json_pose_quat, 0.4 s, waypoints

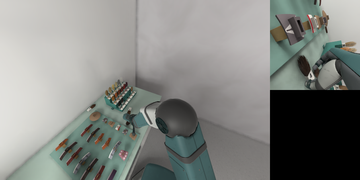R 361 446 21, 50 1 -86, -2 100 0, 20, tips 15 23 124, 16 71 125, 6 44 74. Base. Head 28 42. Camera 14 213 727, 66 35 -67, 47 -88 0
{"arm": {"position": [0.361, 0.446, 0.021], "rotation": [0.260, -0.007, 0.966, 0.003], "gripper": 0.020, "thumb": [0.015, 0.023, 0.124], "index": [0.016, 0.071, 0.125], "middle": [0.006, 0.044, 0.074]}, "base": [0.000, 0.000, 0.000], "head": [0.490, 0.732]}

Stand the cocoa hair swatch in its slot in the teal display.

{"arm": {"position": [0.361, 0.446, 0.013], "rotation": [0.258, -0.004, 0.966, 0.004], "gripper": 0.011, "thumb": [0.015, 0.030, 0.125], "index": [0.015, 0.065, 0.125]}, "base": [0.001, 0.000, 0.000]}
